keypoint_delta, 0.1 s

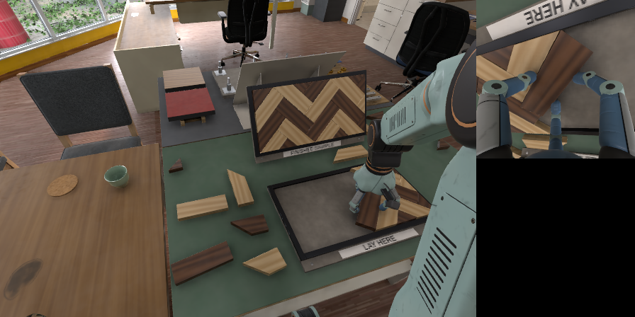R 377 565 361, 18 98 -5, -86 18 47, 62, tips 0 -43 147, 33 19 146, -31 18 146. Base. Camera 601, 0 72 69, 100 0 0

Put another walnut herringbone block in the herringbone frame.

R500500500496500502504499498t500501500i500499500m500499500 B500500500
